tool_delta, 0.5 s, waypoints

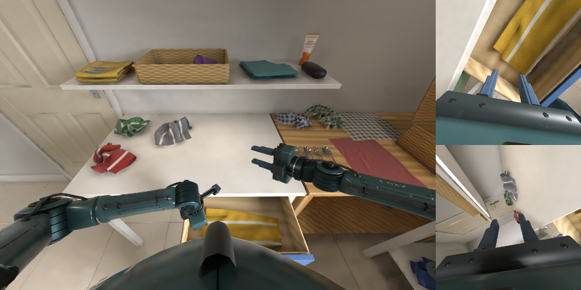R 130 389 366, -73 28 63, 12 95 -28, 41. L -67 580 236, 7 99 14, 37 11 -92, 41. Base. Head 0 43. Camera 1403, 0 68 73, 100 0 0

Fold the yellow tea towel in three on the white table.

R566565471477556580500 L500500500 B500500500 E501499
